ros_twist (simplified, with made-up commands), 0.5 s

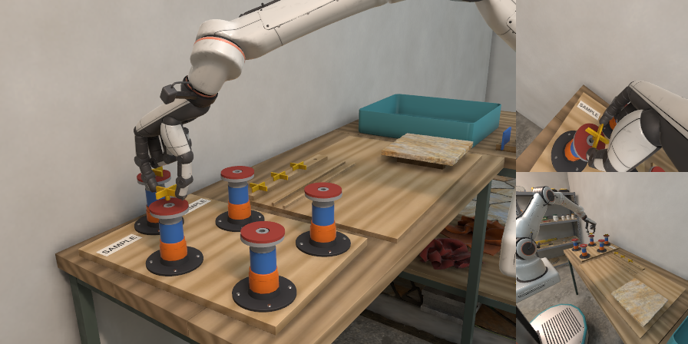R 766 337 1001, 0 1 -100, 99 -10 0, 31, tips 22 31 176, 21 103 178, 9 64 89, -14 60 80, -31 59 72. Base. Camera 151 1050 1355, 47 -81 -34, -87 -49 -4

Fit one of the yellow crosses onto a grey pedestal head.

twist: {linear: {x: 0.001, y: -0.006, z: -0.001}, angular: {x: 0.00, y: 0.00, z: 0.00}}
gripper: {position: 0.016}
thumb: {thumb_x: 0.000, thumb_y: 0.000, thumb_z: 0.000}
index: {index_x: 0.000, index_y: 0.000, index_z: 0.000}
middle: {middle_x: 0.000, middle_y: 0.000, middle_z: 0.000}
ring: {ring_x: 0.000, ring_y: 0.000, ring_z: 0.000}
little: {little_x: 0.000, little_y: 0.000, little_z: 0.000}
cmd_vel: {linear: {x: 0.000, y: 0.000}, angular: {z: 0.000}}
